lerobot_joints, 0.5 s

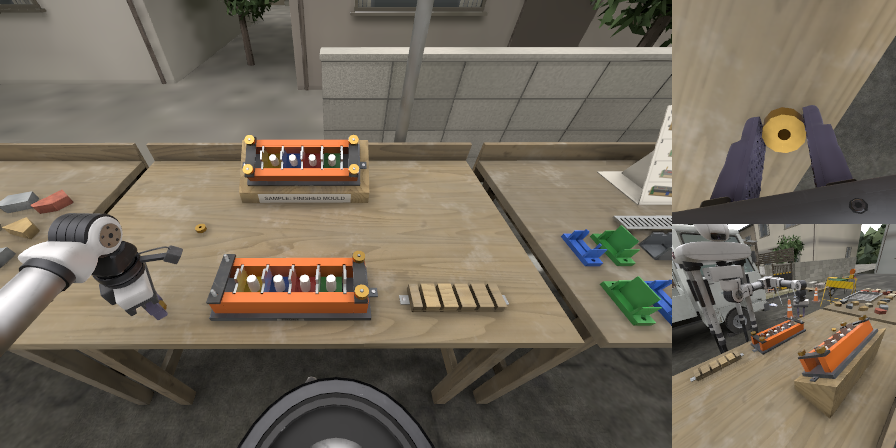R joints -108 95 91 110 86 88 50, 521 378 54, 0 0 -100, -79 -62 0, 29. Torso joints 599. Base. Head 0 45. Camera 251 0 573, 71 0 -71, 0 -100 0
{"j1.pos": -108.2, "j2.pos": 94.7, "j3.pos": 90.6, "j4.pos": 109.8, "j5.pos": 85.9, "j6.pos": 88.1, "j7.pos": 50.3, "grip.pos": 26, "t1.pos": 598.7, "forward.pos": 0.0, "left.pos": 0.0, "turn_left.pos": 0.0, "pan.pos": 0.0, "tilt.pos": 45.0}

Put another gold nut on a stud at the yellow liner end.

{"j1.pos": -107.7, "j2.pos": 99.8, "j3.pos": 87.6, "j4.pos": 115.4, "j5.pos": 80.2, "j6.pos": 88.3, "j7.pos": 0.5, "grip.pos": 21, "t1.pos": 598.7, "forward.pos": 0.0, "left.pos": 0.1, "turn_left.pos": 0.0, "pan.pos": 0.0, "tilt.pos": 45.1}
